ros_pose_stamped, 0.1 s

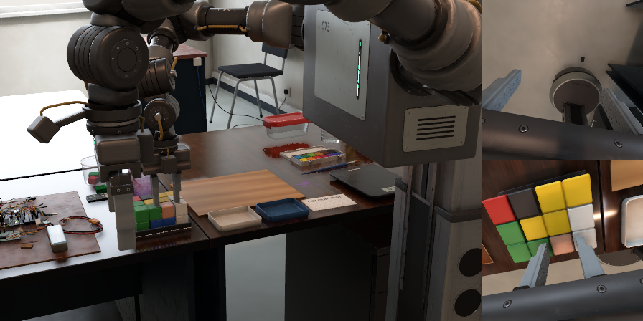R 408 -318 83, 0 0 -100, -99 -12 0, 38. L 560 272 303, 0 0 -100, 0 -100 0, 110. Base. Camera 615 999 621, -27 -91 -32, -96 29 -1
right_pose: {position: {x: 0.4084, y: -0.3185, z: 0.0833}, orientation: {x: -0.747, y: 0.665, z: 0.000, w: 0.001}}
right_gripper: {position: 0.0377}
left_pose: {position: {x: 0.5604, y: 0.2715, z: 0.3028}, orientation: {x: 1.000, y: 0.000, z: 0.000, w: 0.000}}
left_gripper: {position: 0.1100}
base: {forward: 0.0000, left: 0.0000, turn_left: 0.000}

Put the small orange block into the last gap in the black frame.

right_pose: {position: {x: 0.4086, y: -0.3185, z: 0.0971}, orientation: {x: -0.747, y: 0.665, z: 0.000, w: 0.001}}
right_gripper: {position: 0.0777}
left_pose: {position: {x: 0.5603, y: 0.2714, z: 0.3029}, orientation: {x: 1.000, y: 0.000, z: 0.000, w: 0.000}}
